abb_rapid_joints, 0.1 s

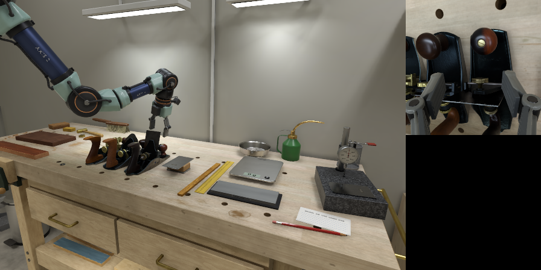R joints 28 26 83 21 -108 164, 464 -160 132, 16 31 -94, -7 -95 -32, 66. Torso joints 531. Base. Camera -384 -790 391, 87 43 -26, 44 -90 1
MoveAbsJ [28.4,25.6,82.8,21.2,-107.7,163.5], vmax, fine, tool0;
g_MoveTo 65.9;
Set_torso [530.9];
Set_base [0.0,0.0,0.0];

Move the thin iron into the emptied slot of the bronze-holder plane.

MoveAbsJ [27.5,19.8,93.1,19.3,-103.1,162.7], vmax, fine, tool0;
g_MoveTo 70.2;
Set_base [0.0,-0.2,0.0];
